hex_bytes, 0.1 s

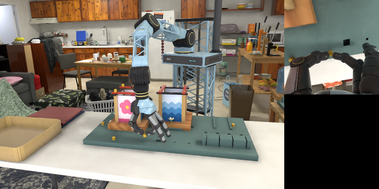R 0 482 1015, 5 100 -3, 90 -6 -44, 8, tips 0 -19 158, 30 102 173, 0 12 160, -30 101 173. Base. Camera 542, -1 27 96, 100 3 0

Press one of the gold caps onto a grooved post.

80F7FD799800800800FFF800800800800800800800800800800800800800800800
